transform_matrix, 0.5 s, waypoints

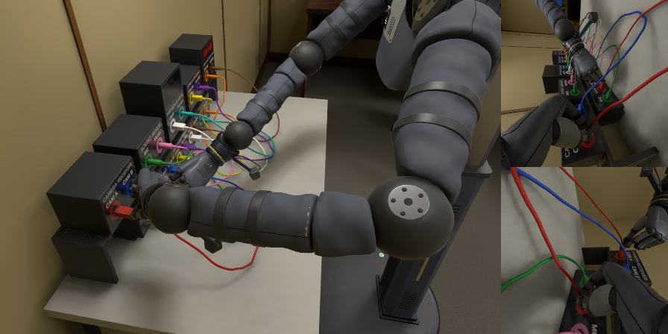R 578 202 53, 73 4 -68, 9 99 14, 0, tips 15 39 124, 16 55 126, 6 45 63, -10 43 56, -22 42 51. L 583 371 167, 75 -2 -66, 0 100 -4, 0, tips 17 -38 125, 17 -53 126, 7 -45 63, -10 -43 56, -22 -42 51. Base. Camera 267 829 673, 15 -78 -61, -98 -18 0
right matrix: -0.679 0.086 0.729 0.578 0.164 0.986 0.036 0.202 -0.716 0.144 -0.683 0.053; gripper: 0.000; thumb: 0.015 0.039 0.124; index: 0.016 0.055 0.126; middle: 0.006 0.045 0.063; ring: -0.010 0.043 0.056; little: -0.022 0.042 0.051
left matrix: -0.663 -0.004 0.749 0.583 -0.032 0.999 -0.023 0.371 -0.748 -0.039 -0.662 0.167; gripper: 0.000; thumb: 0.017 -0.038 0.125; index: 0.017 -0.053 0.126; middle: 0.007 -0.045 0.063; ring: -0.010 -0.043 0.056; little: -0.022 -0.042 0.051
base: 0.000 0.000 0.000

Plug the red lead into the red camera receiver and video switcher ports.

right matrix: -0.677 0.093 0.730 0.585 0.166 0.986 0.029 0.199 -0.717 0.141 -0.682 0.051; thumb: 0.016 0.053 0.120; index: 0.018 0.042 0.121; little: -0.021 0.041 0.052
left matrix: -0.658 -0.009 0.753 0.597 -0.034 0.999 -0.018 0.372 -0.752 -0.038 -0.658 0.167; thumb: 0.016 -0.055 0.120; index: 0.019 -0.037 0.120; middle: 0.007 -0.044 0.065; ring: -0.011 -0.042 0.058; little: -0.022 -0.042 0.052
